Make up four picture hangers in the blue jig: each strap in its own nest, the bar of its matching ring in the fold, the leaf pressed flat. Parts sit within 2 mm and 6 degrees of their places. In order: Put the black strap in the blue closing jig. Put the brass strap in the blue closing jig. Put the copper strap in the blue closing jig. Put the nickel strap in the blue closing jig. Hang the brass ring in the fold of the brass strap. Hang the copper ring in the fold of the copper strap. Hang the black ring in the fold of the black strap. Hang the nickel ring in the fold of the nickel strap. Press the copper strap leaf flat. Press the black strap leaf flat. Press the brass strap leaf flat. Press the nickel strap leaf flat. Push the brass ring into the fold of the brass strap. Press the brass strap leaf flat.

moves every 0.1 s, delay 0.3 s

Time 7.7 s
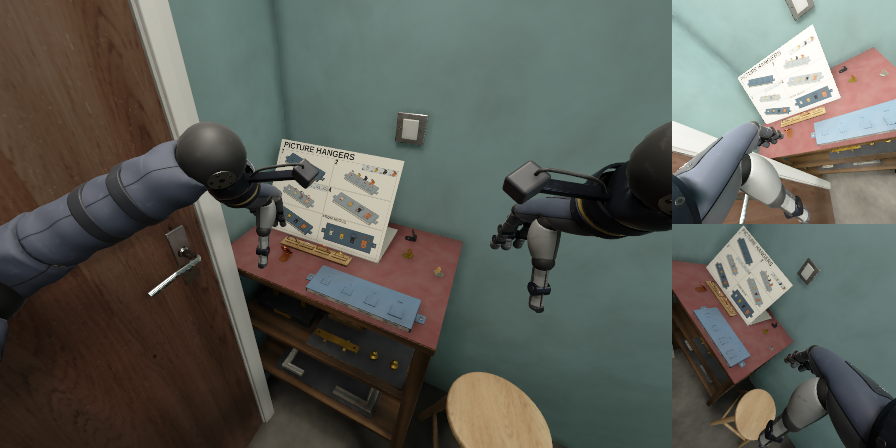C534 R561568327500600500509500600096t515488623i521606624m504606625r487607622l472604602e628550271 L471578358500600500492500400096t515512623i521394624m504394625r487393622l472396602e397560310 E505534

hold
R500498500 L500498500
R500493500e500493500 L500493500e500493500
R500486500e500485500 L500486500e500485500
R500479499e500479500 L500479499e500479500
R500474499e500476500 L500475499e500476500
R500472499e499476501 L500472500e501475501
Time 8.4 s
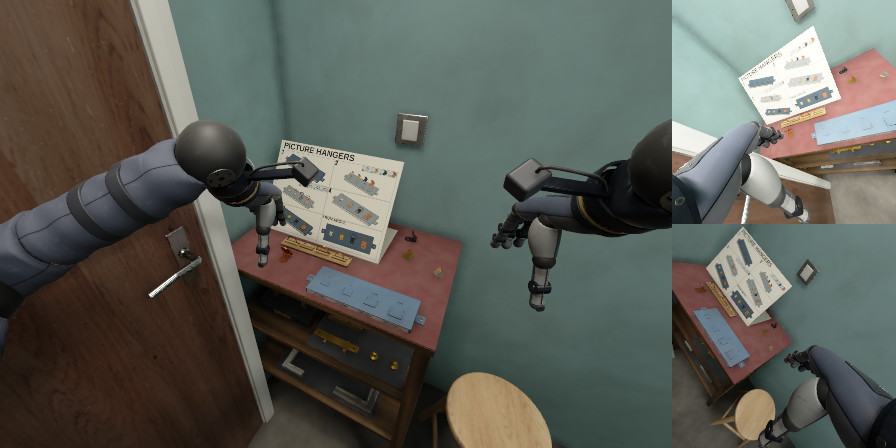C534 R561568327500600500509500600096t515488623i521606624m504606625r487607622l472604602e627551271 L471578358500600500492500400096t515512623i521394624m504394625r487393622l472396602e397561309 E505534

R500479500e499480501 L500478500e501480501
R500482501e500482500 L500482500e500482500
R500483500e500482500 L500483500e500483500
R500480500e500480500 L500480500e500480500
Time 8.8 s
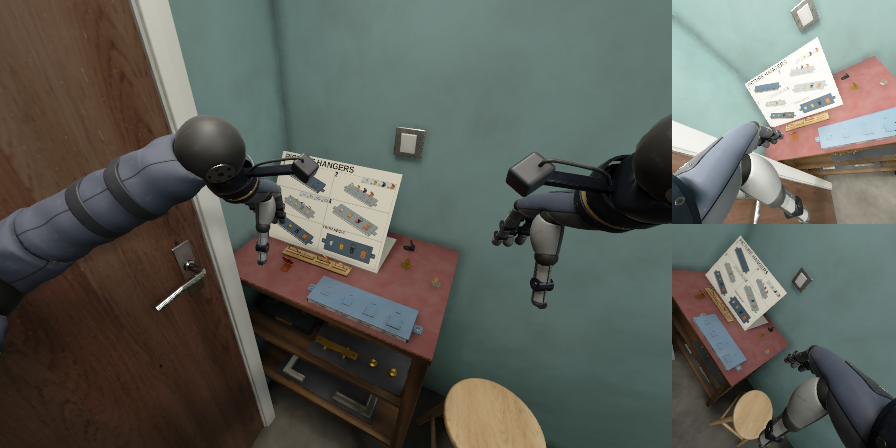C534 R561566327500600500509500600096t515488623i521606624m504606625r487607622l472604602e627550272 L471576358500600500492500400096t515512623i521394624m504394625r487393622l472396602e397560310 E505534

R500479499e500480500 L500479499e500480500
R500479499e500480500 L500479499e500480500
R499481500e500480500 L500481500e500480500
R500483501e500482500 L500483500e500482500
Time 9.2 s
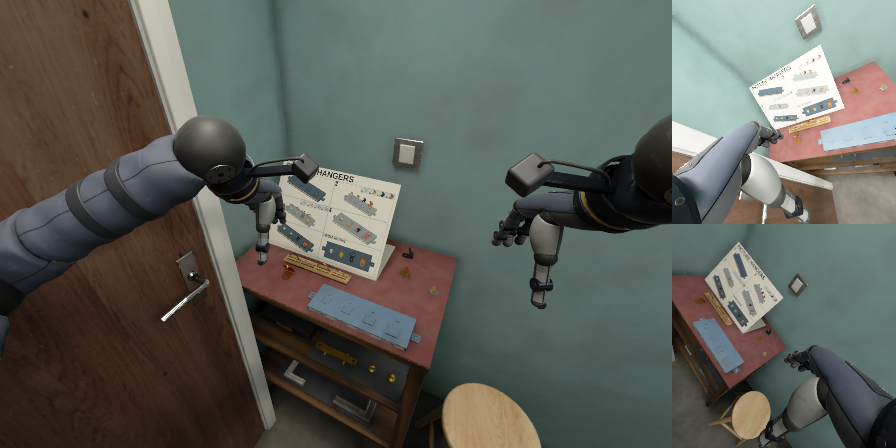C534 R561566327500600500509500600096t515488623i521606624m504606625r487607622l472604602e627551272 L471577358500600500492500400096t515512623i521394624m504394625r487393622l472396602e397561310 E505534

R500483500e500482500 L500483500e500483500
R500485500e501482499 L500485500e499482499
R500491499e501488498 L500491500e498488498
hold
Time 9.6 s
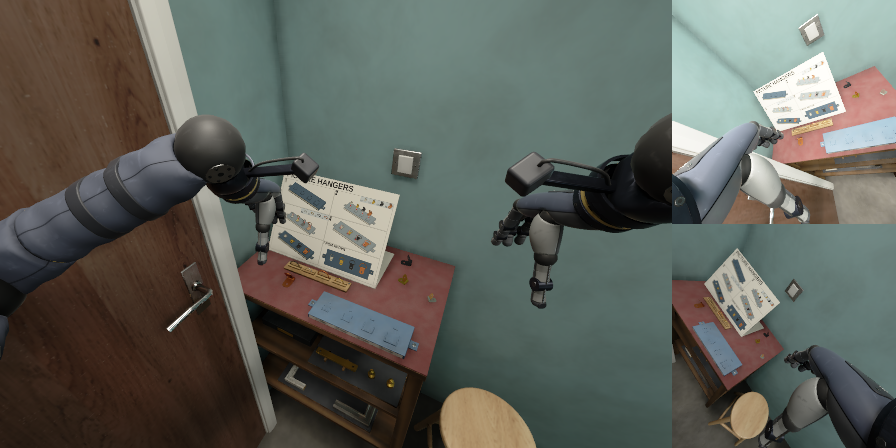C534 R561567327500600500509500600096t515488623i521606624m504606625r487607622l472604602e627550272 L471577358500600500492500400096t515512623i521394624m504394625r487393622l472396602e397561310 E505534

hold
hold
hold
hold
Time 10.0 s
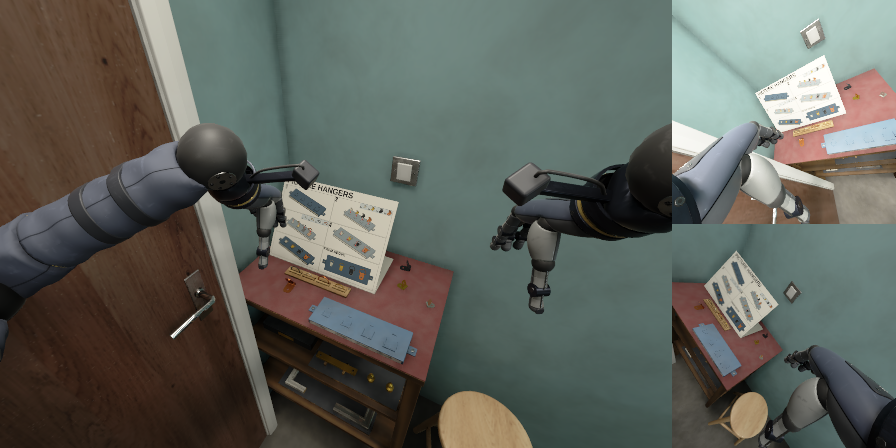C534 R561568327500600500509500600096t515488623i521606624m504606625r487607622l472604602e628550271 L471579358500600500492500400096t515512623i521394624m504394625r487393622l472396602e397560310 E505534

Rm500499500 L500499499
Ri498500500m500485500r500492501l500499501
Ri496500500m500453485r500462496l502480507
Ri495500500m501445465r502438471l505448498
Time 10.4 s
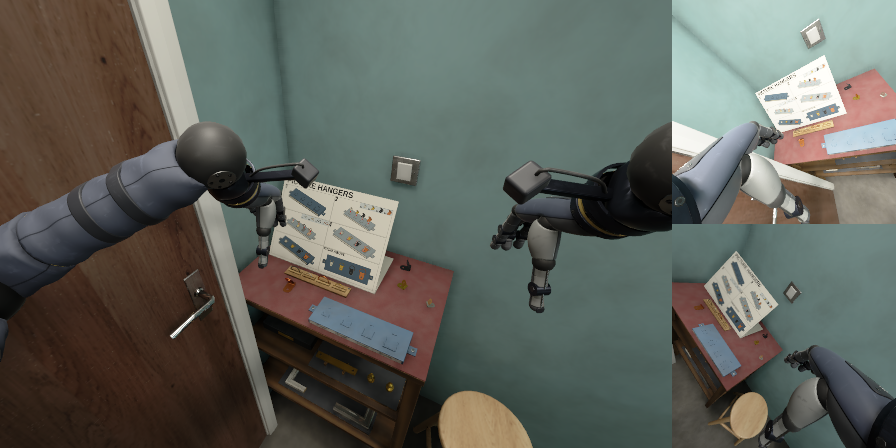C534 R561568327500600500509500600096t515488623i521606624m504606625r487607622l472604602e628550271 L471578358500600500492500400096t515512623i521394624m504394625r487393622l472396602e397560310 E505534

Rm502460454r502448450l507438471
Ri498500500m502484465r503476452l505461452
Rl502488464
Rl500501484
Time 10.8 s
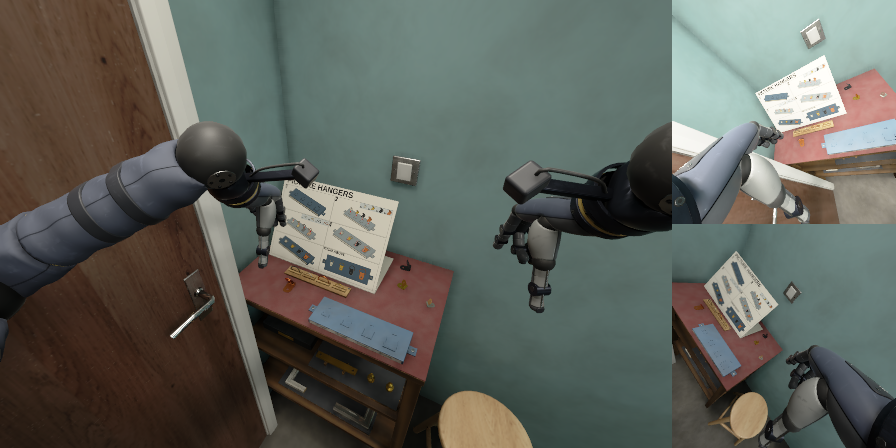C534 R561568327500600500509500600076t515488623i517605624m505552600r488552604l475564606e628550271 L471578358500600500492500400096t515512623i521394624m504394625r487393622l472396602e397560310 E505534

Rr500500498
R504504501500496500500t500508501i500492501r500500499l500500497 L503505496
R511512501500490500500t500512501i500489501 L508514489
R519520501500485500500t500513501i500488501 L515524482
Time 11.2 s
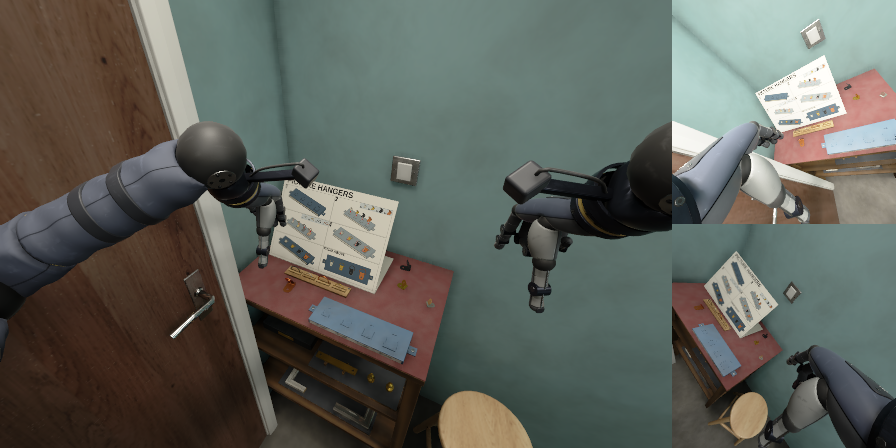C534 R561568327500600500509500600072t515488623i515605624m506544574r490540567l479539562e628550271 L471578358500600500492500400096t515512623i521394624m504394625r487393622l472396602e397560310 E505534

R526527500500482500500t500513500i500487500 L522531476
R530534501500481501500t500513500i500486500 L524537473
R533539502500481501500t500513500i500488500 L523539472
R534542502500482500500t500512500i500488500 L521540473
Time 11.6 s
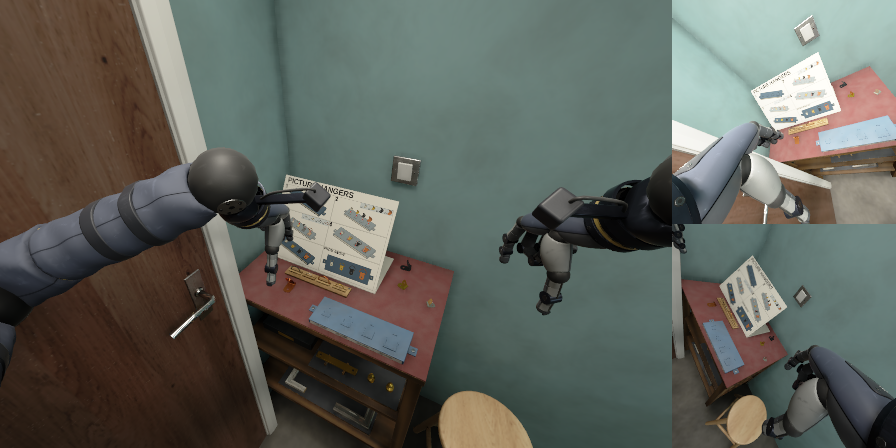C534 R567575328501600500492500600052t515501624i515592625m506544574r490540566l478539560e632554264 L475586352500600500492500400096t515512623i521394624m504394625r487393622l472396602e398563310 E505534

R533544502501483500500t500510500i500488500 L520541473
R532545503501484500500t500509500i500488500 L519542474e514522502
R532546502500485500500t500509500i500489500 L518543474e514522501
R531546502500484500500t500510500i500495500 L516544475
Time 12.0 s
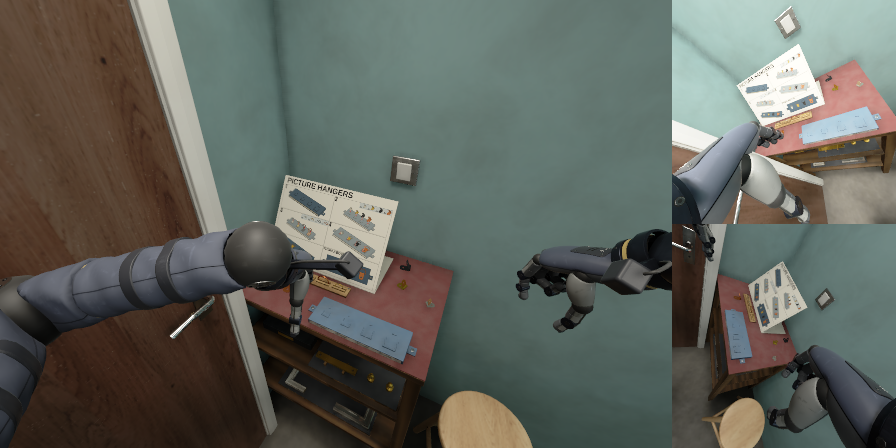C534 R581592329500600499465501594028t515517624i515576625m506544574r490540566l478539560e637559245 L485603340500600500492500400096t515512623i521394624m504394625r487393622l472396602e403572312 E505534

R530546502501484500500t500509500i500495500 L515545476
R529546502501483500500t500507498i501491498m500500499r500500499l501501499 L513545477
R527545502500482500500t500501500i500497500m499500500r499500500l501500500 L511546477e512526493
R523539502500483500500t501508498i501493498m500500499r500500499 L510547477e511525492
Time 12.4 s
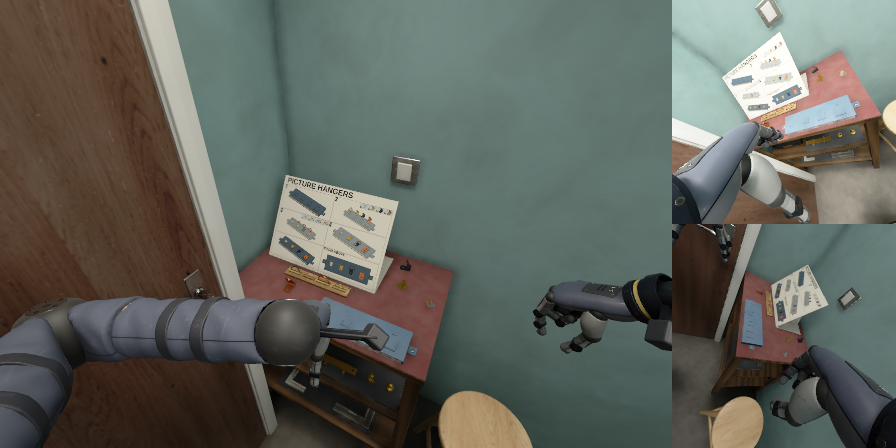C534 R594612330500600499444500583011t515528625i516564625m506544574r490540566l478539560e638560237 L492622329500600500492500400096t515512623i521394624m504394625r487393622l472396602e409583312 E505534

R517531501501484499500t502518494i503485494m500500497r500500497l500500498 L509548478e510526489
R511519500501489499500t500501500i500499500m500500501r500500501l500501500 L508548479e509526487
R504507500500495500500t499493503i498509503r500500501l500500501 L506548479e508525486
Rt499492503m500500502 L504548480e507524485
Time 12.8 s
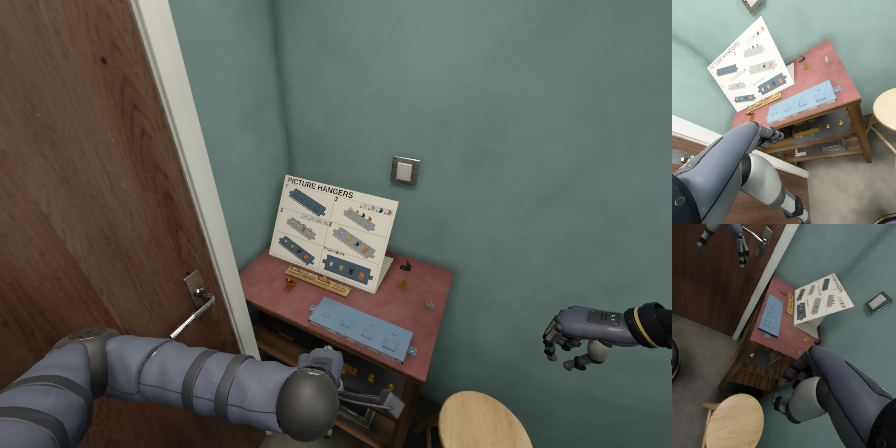C534 R606630330499600499425500566000t516536623i517556624m506544573r490540565l479539559e637564240 L497642319500600500492500400096t515512623i521394624m504394625r487393622l472396602e415595309 E505534

R499499500 L503549481e506523485
L502550482e506522484
L500550483e505521483
L499550484e505519483
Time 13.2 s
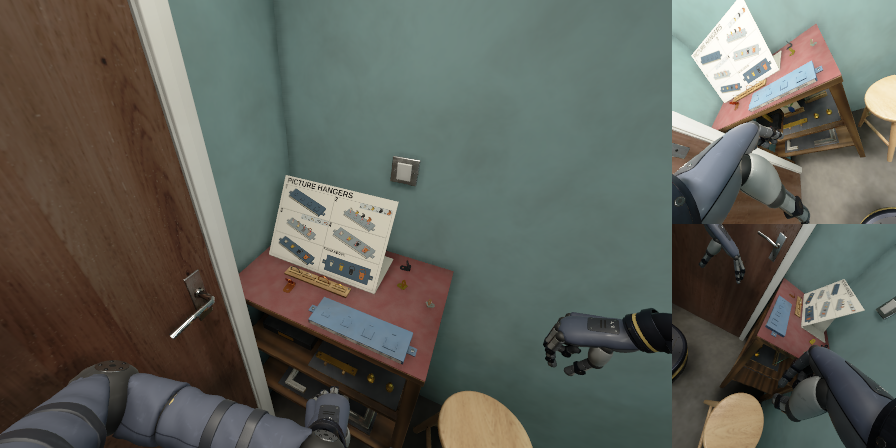C534 R607634330499600500420500560004t515533625i516560625m506544575r490540566l479539560e637566243 L500664310500600500492500400096t515512623i521394624m504394625r487393622l472396602e418606303 E505534

L497550484e506518483
L496550485e506517482
L495550486e507517482
L493551487e507516482
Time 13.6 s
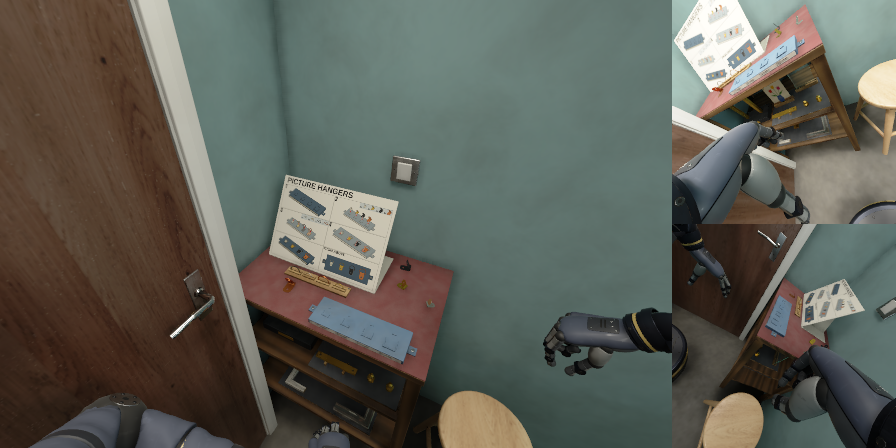C534 R607633330500600500420500560005t515533625i516561626m506544575r490540566l479539560e637566242 L500686303500600500492500400096t515512623i521394624m504394625r487393622l472396602e421615296 E505534

L492551488e508516482
L491549489e510515482
L490548490e511514481
L491542491e511512483
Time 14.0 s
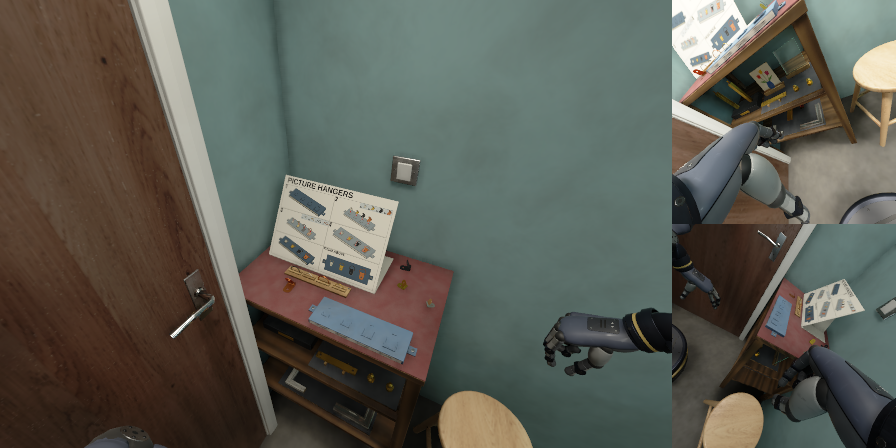C534 R607634330500600500420500561005t515533625i516561626m506544575r490540566l479539560e637566243 L498708297500600500492500400096t515512623i521394624m504394625r487393622l472396602e424622288 E505534

L492533492e510510486
L495521495
L498509499
hold
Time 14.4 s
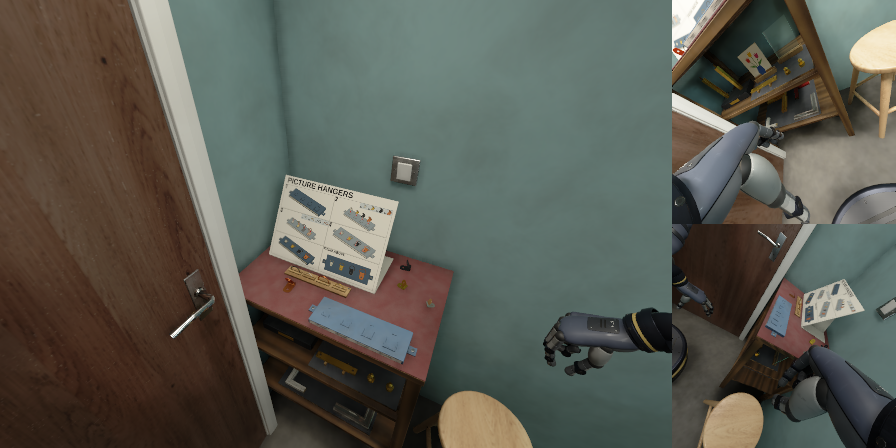C534 R607633330500600500420500561005t515533625i516561626m506544575r490540566l479539560e637566243 L494728293500600500492500400096t515512623i521394624m504394625r487393622l472396602e429628280 E505534

hold
hold
B503500502
B513500509
B527500520
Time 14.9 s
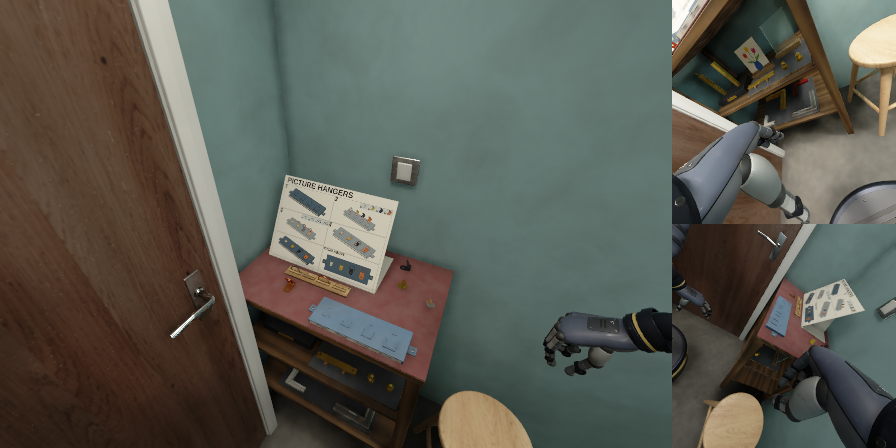C534 R607633330500600500420500561005t515533625i516561626m506544575r490540566l479539560e637566243 L493731292500600500492500400096t515512623i521394624m504394625r487393622l472396602e431630278 E505534

B540501530
R499503507 B550502537
B557502541
R499500502 B561502543
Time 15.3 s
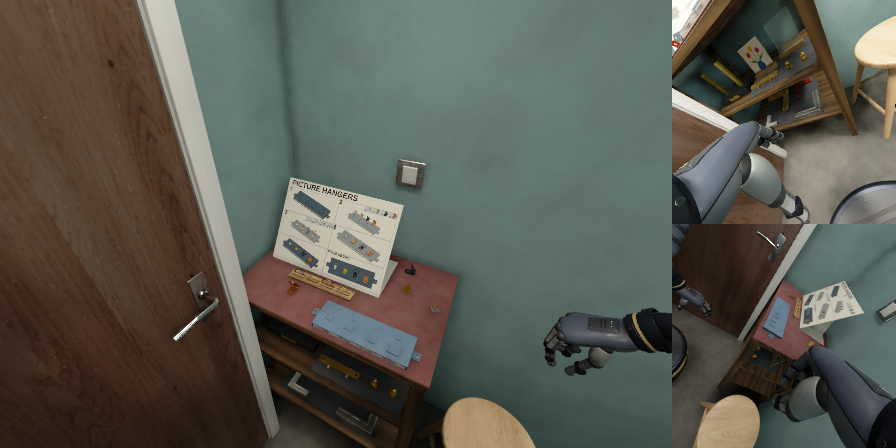C534 R607633331499600501420499561005t515533625i516561626m506544575r490540566l479539560e637566245 L493731294500600501492501400096t515512623i521394624m504394625r487393622l472396602e431630280 E505534

B561502544
B557502541
L499500499 B550502536
B540501528
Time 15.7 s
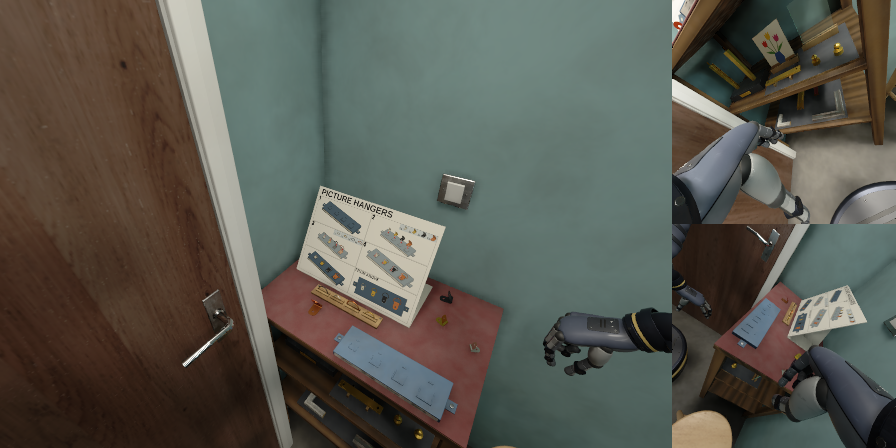C534 R607634330499600500420500561005t515533625i516561626m506544575r490540566l479539560e637566242 L493731292500600500492500400096t515512623i521394624m504394625r487393622l472396602e431630277 E505534

B527501518
R501498494 L501498497 B512500509
L501498497
hold
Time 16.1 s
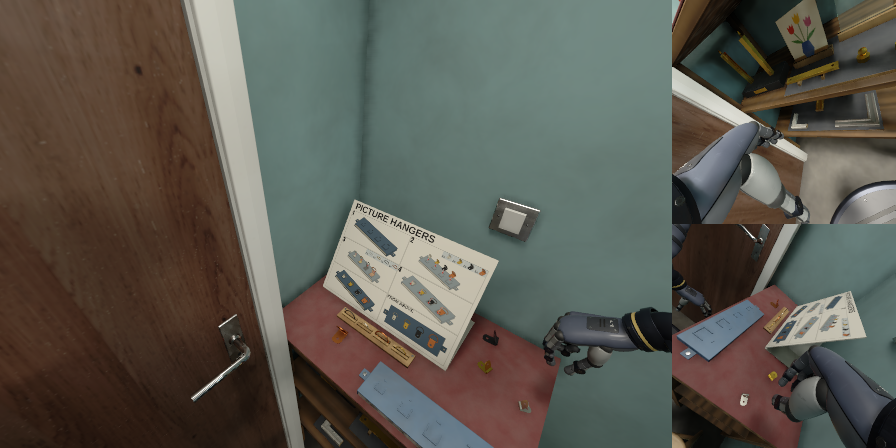C534 R607634330500600499420500560005t515533625i516561626m506544575r490540566l479539560e637566241 L493732291500600499492499400096t515512623i521394624m504394625r487393622l472396602e431630276 E505534

hold
hold
R499501503
hold
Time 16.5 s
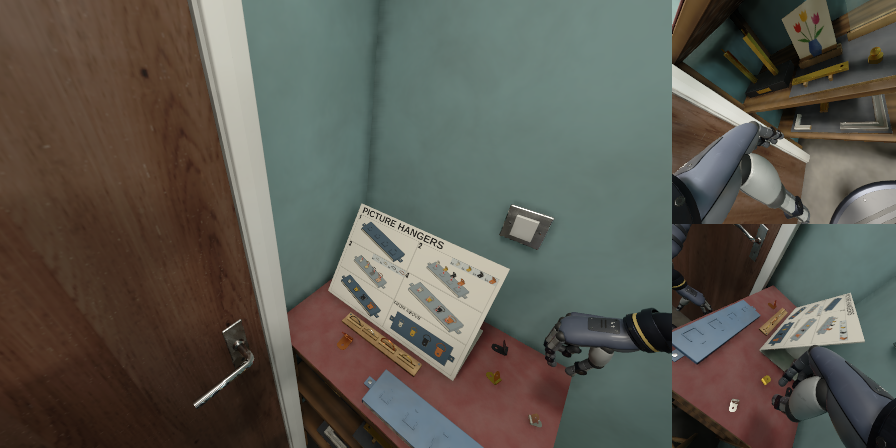C534 R608633330500600500420500561005t515533625i516561626m506544575r490540566l479539560e637566243 L493731293500600500492500400096t515512623i521394624m504394625r487393622l472396602e431630279 E505534

hold
E499501
E485513
E458537
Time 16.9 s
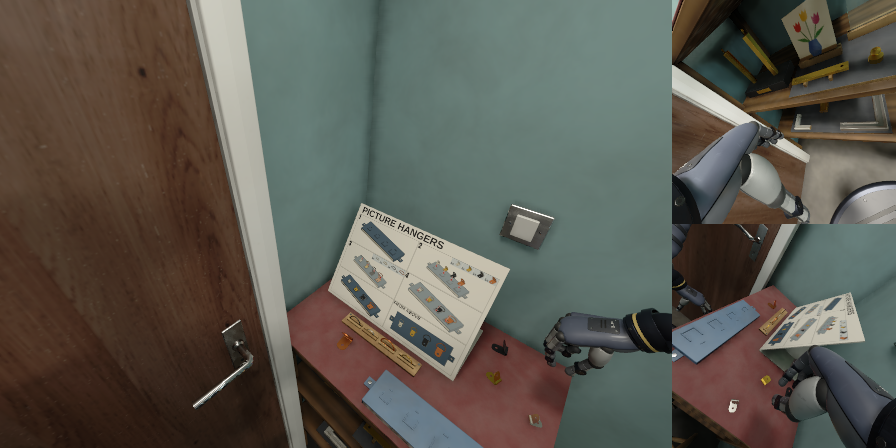C534 R607634330500600499420500561005t515533625i516561626m506544575r490540566l479539560e637566242 L493731292500600500492500400096t515512623i521394624m504394625r487393622l472396602e431630277 E505534

E428564
E410580
E414576
E439554
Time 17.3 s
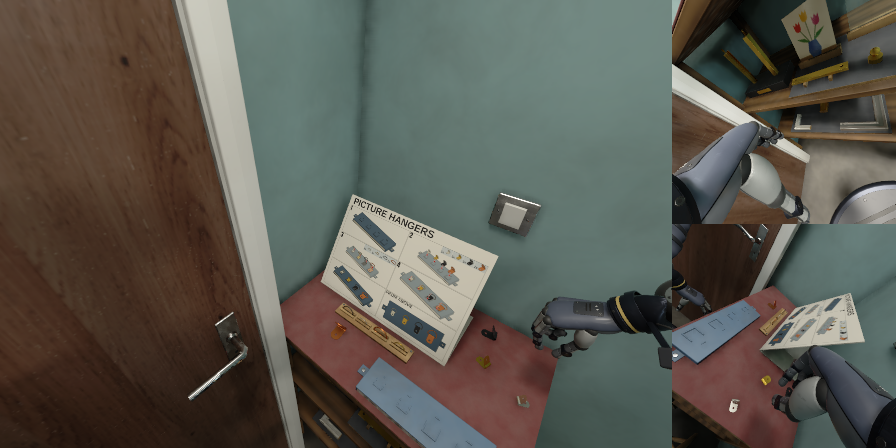C537 R601633337500600500417500556005t515533625i516561626m506544575r490540566l479539560e636565251 L489730292500600500498500400096t515512623i521394624m504394625r487393622l472396602e428629274 E501537

hold
hold
hold
hold
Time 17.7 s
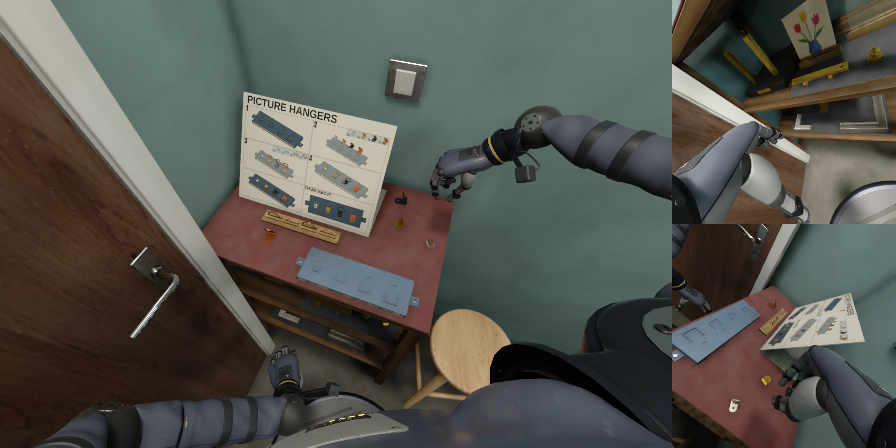C555 R559627369500600500403500524005t515533625i516561626m506544575r490540566l479539560e621560301 L469725289500600500532500405096t515512623i521394624m504394625r487393622l472396602e418624251 E481555

hold
hold
R501506508502498495500
R502512516504497490500
R498519525505496487500
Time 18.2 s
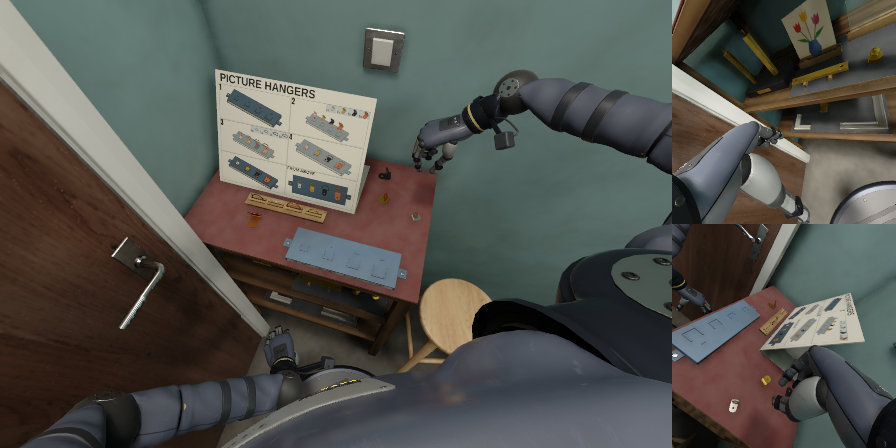C557 R553627373500600500402500519005t515533625i516561626m506544575r490540566l479539560e618559307 L467725288500600500536500407096t515512623i521394624m504394625r487393622l472396602e417623248 E479557

R492524531506496487500
R484527533506497488500
R478528532505497489500
R473528529505497491500
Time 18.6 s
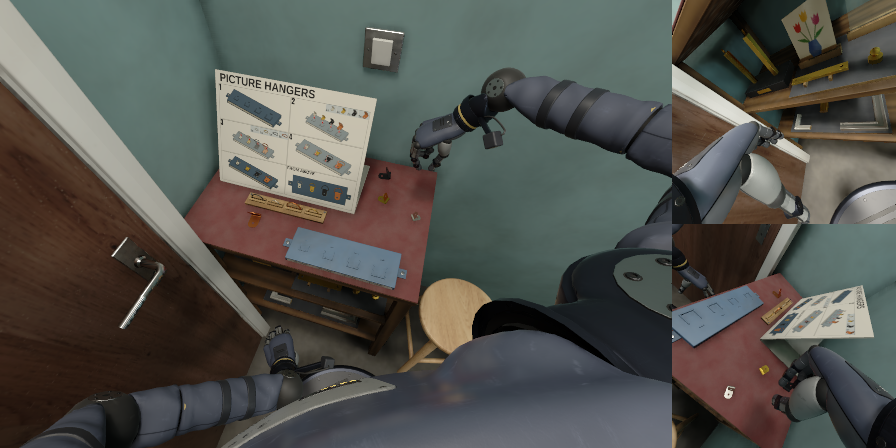C557 R553632379512599504402511516005t515532625i516561626m506544575r490540566l479539560e613563312 L467725288500600500536500407096t515512623i521394624m504394625r487393622l472396602e417623248 E479557

R471527527505497491500
R471526524505498491500e461512521
R474525520505498492500e463510518
R483523513504498495500
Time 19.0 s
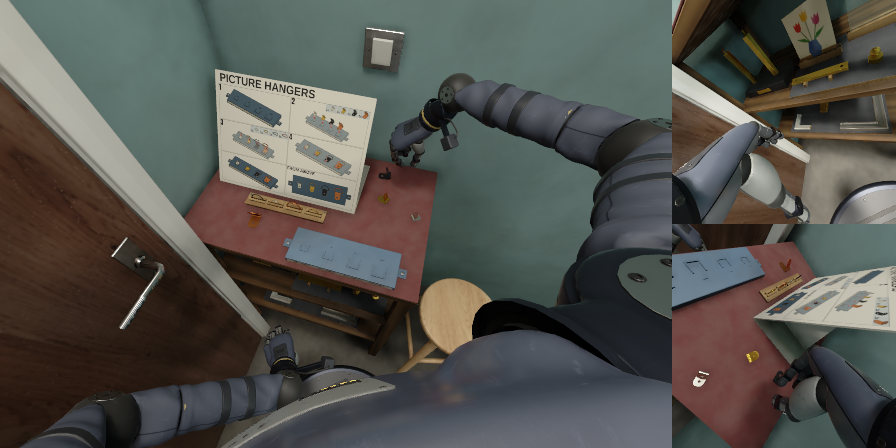C557 R546644393527596512404525512005t515532625i516561626m506544575r490540566l479539560e599571324 L467725288500600500536500407096t515512623i521394624m504394625r487393622l472396602e417623248 E478557

R491518508503499497500
R498511503
hold
hold
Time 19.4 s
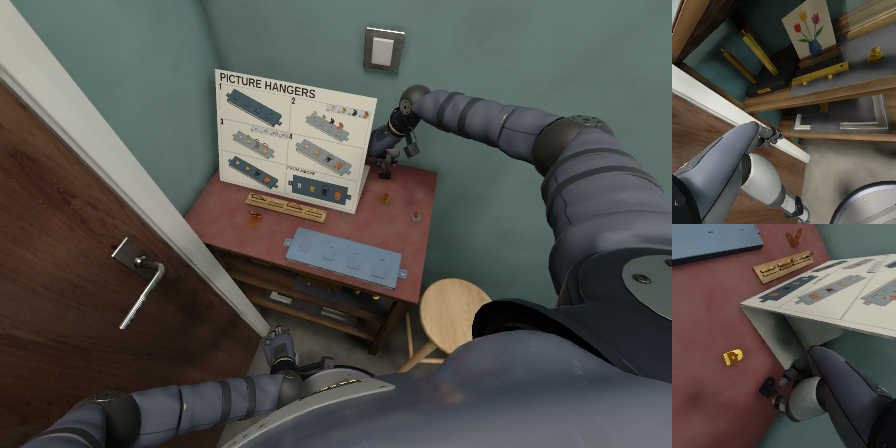C557 R536654402536591518407535511005t515533625i516561626m506544575r490540566l479539560e584576332 L467725288500600500536500407096t515512623i521394624m504394625r487393622l472396602e418623247 E478557

hold
hold
R502505502
R504510503
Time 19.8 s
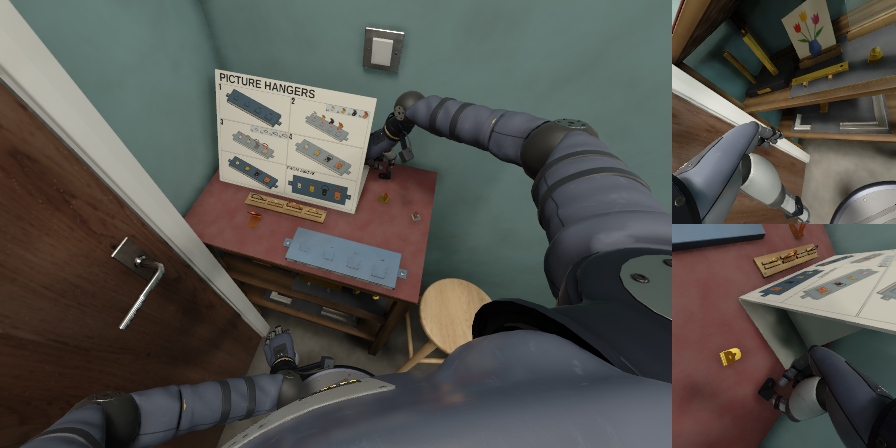C557 R535657403538590520407536511005t515532625i516561626m506544575r490540566l479539560e581577333 L467725288500600500536500407096t515512623i521394624m504394625r487393622l472396602e417623248 E478557

R504512503
R504511502
R503508502
R502505501
